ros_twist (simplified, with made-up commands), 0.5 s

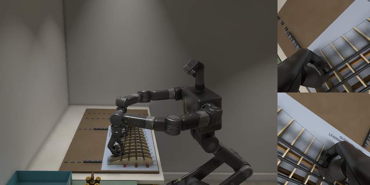R 561 15 47, -55 17 -82, 80 -18 -58, 2, tips 15 38 124, 23 54 125, 6 54 125, -10 42 56, -22 41 51. L 622 254 55, -55 17 -82, -80 19 57, 1, tips 15 -38 124, 24 -55 125, 7 -55 125, -10 -42 56, -22 -41 51. Base. Camera 805 1477 820, -21 -93 -31, -98 20 4

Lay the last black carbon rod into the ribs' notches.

right_twist: {linear: {x: -0.001, y: 0.000, z: -0.021}, angular: {x: 0.00, y: 0.00, z: 0.00}}
right_gripper: {position: 0.000}
right_thumb: {thumb_x: 0.000, thumb_y: 0.000, thumb_z: 0.000}
right_index: {index_x: 0.000, index_y: 0.000, index_z: 0.000}
right_middle: {middle_x: 0.000, middle_y: 0.000, middle_z: 0.000}
right_ring: {ring_x: 0.000, ring_y: 0.000, ring_z: 0.000}
right_little: {little_x: 0.000, little_y: 0.000, little_z: 0.000}
left_twist: {linear: {x: -0.001, y: -0.001, z: -0.021}, angular: {x: 0.00, y: 0.00, z: 0.00}}
left_gripper: {position: 0.000}
left_thumb: {thumb_x: 0.000, thumb_y: 0.000, thumb_z: 0.000}
left_index: {index_x: 0.000, index_y: 0.000, index_z: 0.000}
left_middle: {middle_x: 0.000, middle_y: 0.000, middle_z: 0.000}
left_ring: {ring_x: 0.000, ring_y: 0.000, ring_z: 0.000}
left_little: {little_x: 0.000, little_y: 0.000, little_z: 0.000}
cmd_vel: {linear: {x: 0.000, y: 0.000}, angular: {z: 0.000}}
